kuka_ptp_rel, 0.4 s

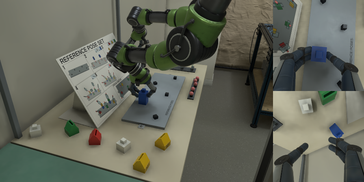R joints 9 25 61 -40 -76 -64, 671 -383 128, 39 -5 -92, 33 94 9, 54, tips 0 -36 145, 12 35 147, -12 35 147. L joints -24 16 61 38 -103 22, 454 -67 60, 6 -41 -91, -99 -13 -1, 33, tips 0 26 145, 12 -24 146, -12 -24 146. Torso joints 825. Base. Camera 81 751 550, 39 -79 -47, -90 -44 0

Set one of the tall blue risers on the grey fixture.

R: PTP_REL {A1 -0.01, A2 -0.06, A3 0.13, A4 0.00, A5 -0.04, A6 -0.03}
R: GRIP(53.8)
L: PTP_REL {A1 -0.02, A2 -0.07, A3 0.10, A4 0.01, A5 0.00, A6 0.03}
L: GRIP(39.9)
L: SET_thumb({thumb_x 0.0, thumb_y 2.4, thumb_z 0.1})
L: SET_index({index_x 0.0, index_y -4.0, index_z 0.1})
L: SET_middle({middle_x 0.0, middle_y -4.0, middle_z 0.1})
